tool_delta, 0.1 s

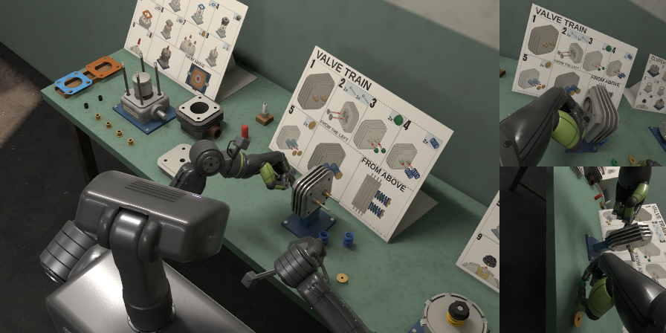R 133 1110 765, 36 93 4, -10 0 100, 3, tips 17 33 106, 18 59 108, 6 44 69, -10 40 60, -21 40 54. L 106 1011 930, 70 56 -44, -52 -1 -85, 0, tips 21 -44 80, 18 -45 123, 6 -44 74, -10 -40 66, -22 -39 60. Base. Camera 1127, 0 71 70, 100 0 0

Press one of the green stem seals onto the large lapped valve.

R498499493500500500498t500501499i500497499m500500499r500501500l500501499 L500500501t500500500i499498500m500500500r500500500l500500500 B500500500
